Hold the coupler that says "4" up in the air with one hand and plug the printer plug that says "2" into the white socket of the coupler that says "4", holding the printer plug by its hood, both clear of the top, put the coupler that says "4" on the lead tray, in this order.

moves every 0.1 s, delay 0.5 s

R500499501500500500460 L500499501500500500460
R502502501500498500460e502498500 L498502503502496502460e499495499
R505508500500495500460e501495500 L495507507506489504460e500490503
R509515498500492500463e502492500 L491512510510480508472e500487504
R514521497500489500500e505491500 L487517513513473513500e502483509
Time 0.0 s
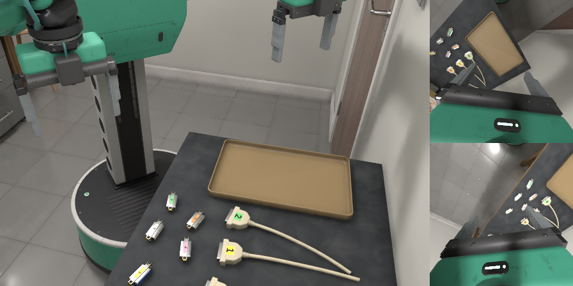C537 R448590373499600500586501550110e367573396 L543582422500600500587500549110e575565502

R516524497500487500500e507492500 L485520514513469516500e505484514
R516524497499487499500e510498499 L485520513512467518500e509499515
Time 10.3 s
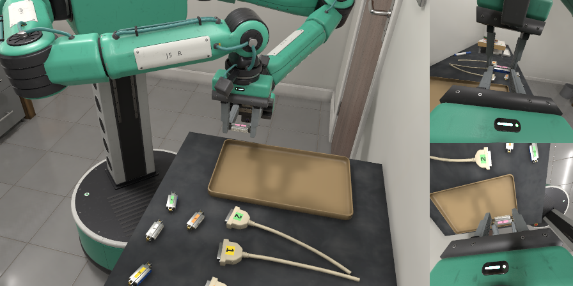C537 R515623413500600499403500526048e423578402 L516622418474500404404501526037e589594537

R503516473499462500500
R503520476499461499500
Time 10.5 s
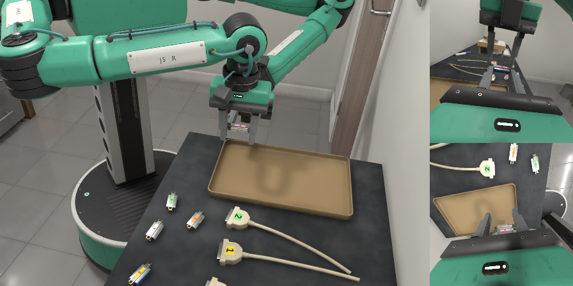C537 R514624406500600500402500520048e421578402 L515622418474500404404501526037e589594537

R503524479499461499500
R502526484499464500500e509509505
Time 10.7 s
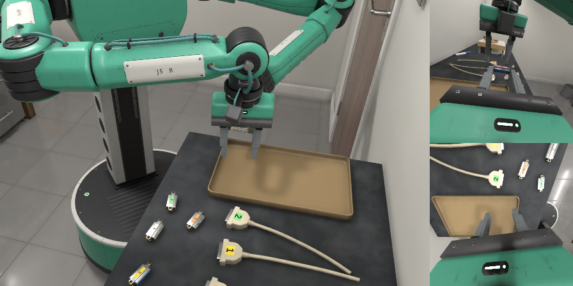C537 R515627397500600500400500499048e421579402 L515622418474500404404501526037e589594537

R501524488499467499500
R500520491499472499500
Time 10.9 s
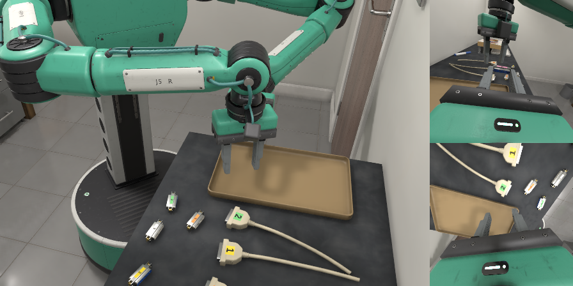C537 R516631391500600501404500470048e422580402 L515622418474500404404501526037e589594537

R499516493500479500500
R499509495500487500500
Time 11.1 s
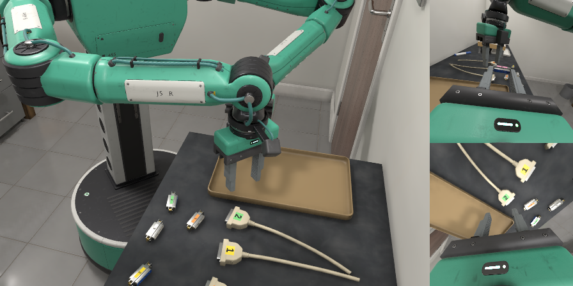C537 R516636386500600501418500443048e424582403 L515622418474500404404501526037e589594537

R499503499
hold
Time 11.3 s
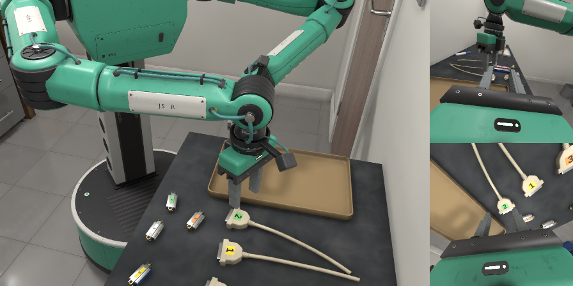C537 R517642382499600500436500423048e426584404 L515622418474500404404501526037e589594537

hold
hold
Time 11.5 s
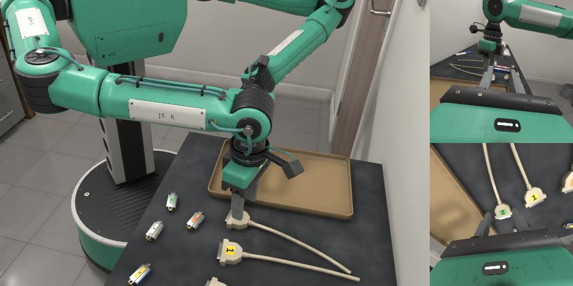C537 R517646380500600500452500412048e426587404 L515622418474500404404501526037e589594537

R499504502
R499510503500499500500
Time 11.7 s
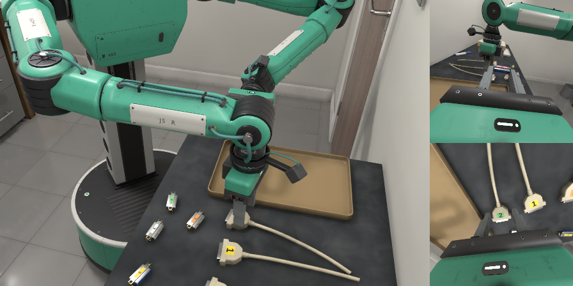C537 R517648379500600500459500409048e427588405 L515622418474500404404501526037e589594537

R499513503
R499512503
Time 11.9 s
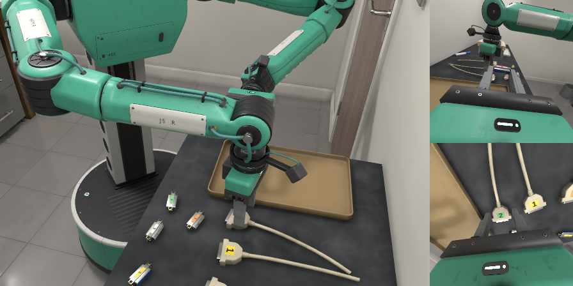C537 R517648380500600500459500409048e427588405 L515622418474500404404501526037e589594537

R496508503
R494505503
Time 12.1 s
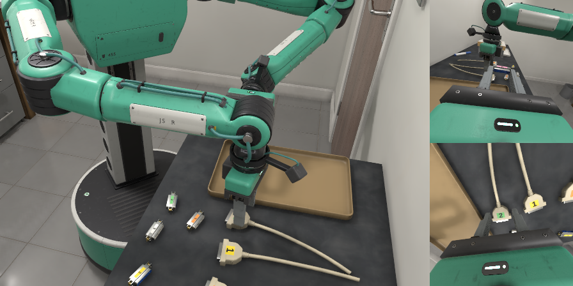C537 R517648380500600500459500409048e427588405 L515622418474500404404501526037e589594537

R495503502
R497502501
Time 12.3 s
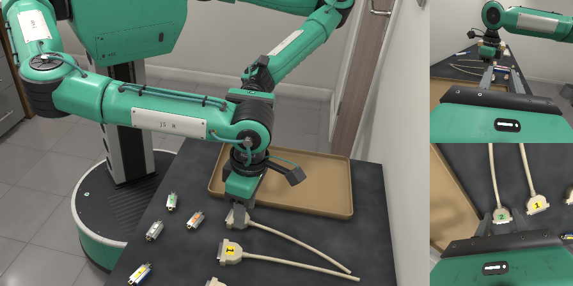C537 R517651380499600500460500408048e427589405 L515622418474500404404501526037e589594537

R498501500
hold
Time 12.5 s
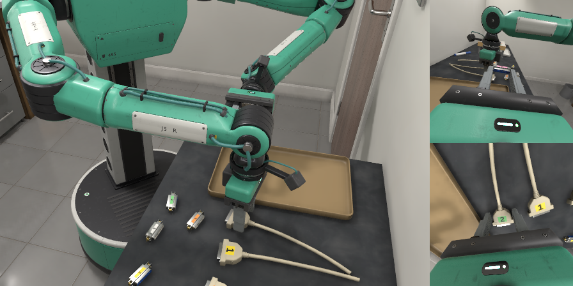C537 R517654381499600500460500408048e427591405 L515622418474500404404501526037e589594537

hold
hold
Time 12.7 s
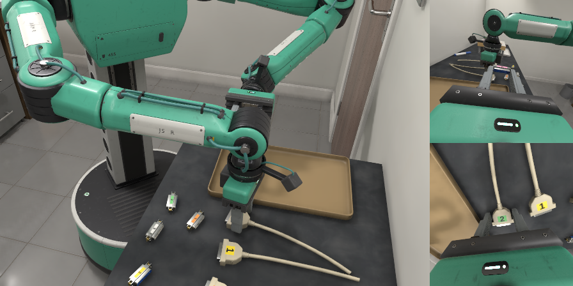C537 R516655381500600500460500408048e426592405 L515622418474500404404501526037e589594537

hold
R499499501500500499460
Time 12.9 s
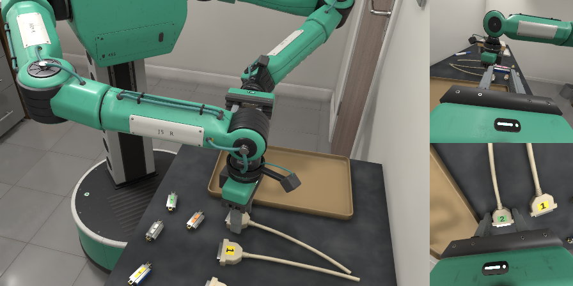C537 R516656382500600500460500408048e426592405 L515622418474500404404501526037e589594537

R499499501500500499460
R498499500500500500460
R498499500500500500490
R499496501500500500490
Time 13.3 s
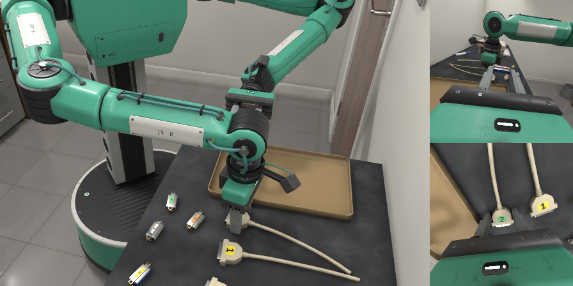C537 R516656381500600500460500408048e426592405 L515622418474500404404501526037e589594537

R499485501500500500490
R499472501500502500500e502484499
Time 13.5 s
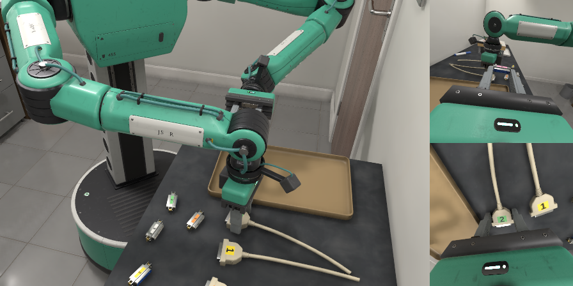C537 R516656382500600500460500408042e425592404 L515622418474500404404501526037e589594537

R498464501500513500500
R497461503500526500500
R496463506500535499500
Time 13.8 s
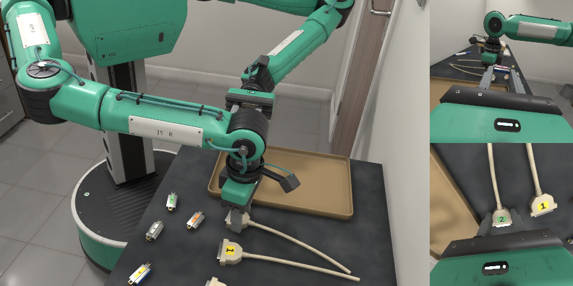C537 R516656381500600500460500408041e425592404 L515622418474500404404501526037e589594537

R494467509500538499500
R491472514501539500500e492487496
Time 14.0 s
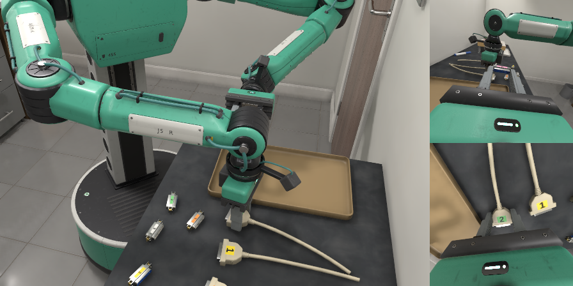C537 R516653382500600500460500408041e425591404 L515622418474500404404501526037e589594537

R489475519501540500500
R488479524500540500500
